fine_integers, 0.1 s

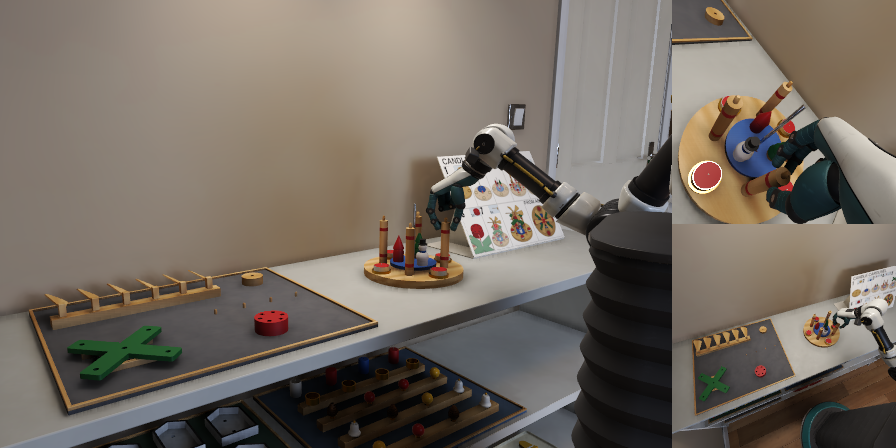R 531 -307 948, -2 2 -100, 100 4 -2, 20, tips 15 29 125, 24 64 125, 6 64 125, -10 40 61, -21 40 55. Base. Camera 33 871 1205, 56 -81 -20, -82 -57 0
53104,-30700,94797,-21590,-22480,28,2036,1487,2864,12480,2403,6402,12543,584,6396,12501,-957,4046,6121,-2143,3996,5470,0,0,0

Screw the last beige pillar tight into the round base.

52982,-30705,94818,-15249,-27134,-183,1262,1487,3564,12380,2403,5902,12543,584,5996,12501,-957,4046,6621,-2143,3896,5970,5,16,-3
